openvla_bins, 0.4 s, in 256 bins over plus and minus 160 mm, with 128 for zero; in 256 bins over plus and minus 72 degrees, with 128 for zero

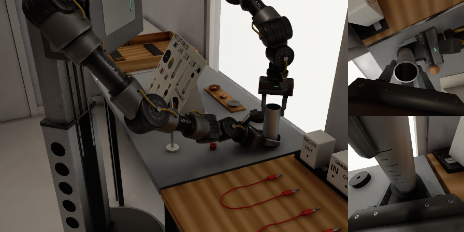R 342 79 1372, 84 16 52, 41 43 -80, 73. L 342 -15 1323, 2 88 48, -97 -9 21, 53. Base. Camera 748, -2 -88 -47

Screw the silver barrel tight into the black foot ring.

128 128 128 128 128 128 146 128 128 128 128 128 128 172 128 128 128
